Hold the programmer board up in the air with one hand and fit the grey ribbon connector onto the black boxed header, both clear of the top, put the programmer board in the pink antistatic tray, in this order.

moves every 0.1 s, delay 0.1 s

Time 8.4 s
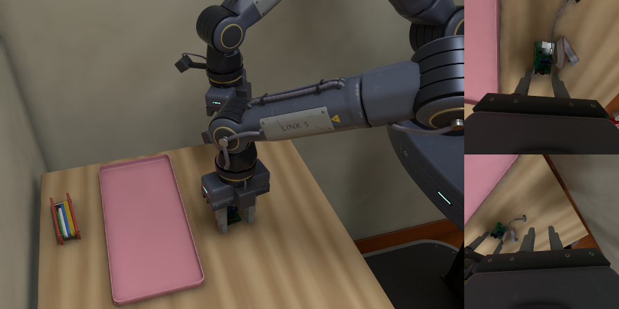C541 R498653442507600498531500595028e551556479 L500672398500600500590500544043e564578370

L501501500
L501501500
L501501500
L501499500
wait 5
L501499500500500500460
L501499500500500500460
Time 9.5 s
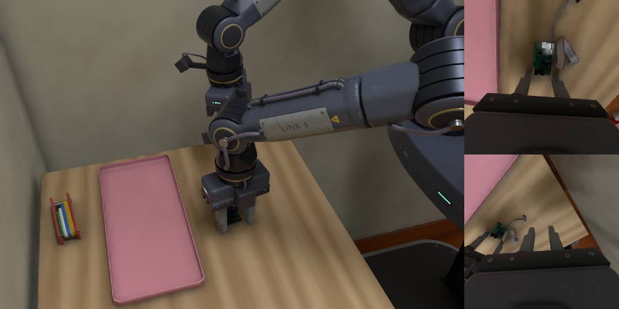C541 R498653442508600498531500595028e551556479 L500672398500600500590500544043e564578370

L501500500500500500460
L501500500500500500466
hold
hold
hold
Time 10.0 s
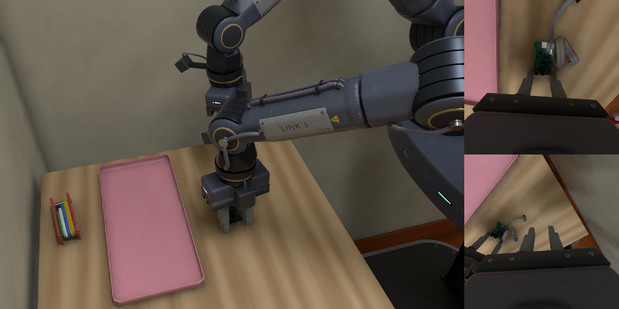C541 R498653442507600498531500595028e551556479 L500672398500600500590500544034e564578370

hold
L499498498
L497496495
L495495491
L495492488
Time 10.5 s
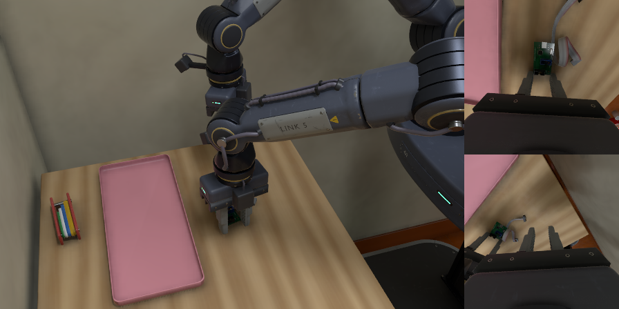C541 R498653442508600498531500595028e551556479 L498671397500600500590500544034e564579370

L499485485
L505476483501500501500
L511471480508501503500
R502499498 L515471479515503504500
R504500489 L516480482521504506500
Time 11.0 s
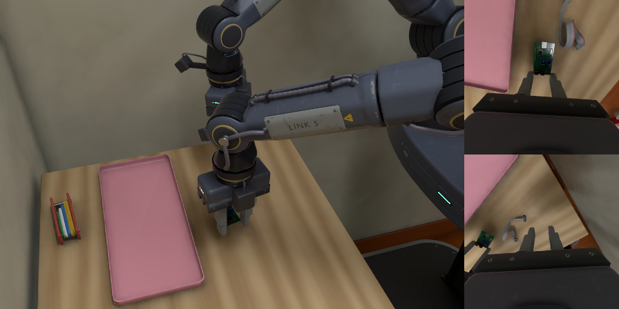C541 R498653442508600498531500595028e551556479 L500661388497600508590499543034e572571358

R507502478 L517487487525504508500
R511503465 L517491489526504509500
R514504456 L517491489526505510500
R515505452 L517490489525505510500
R514507453 L516489489525504510500
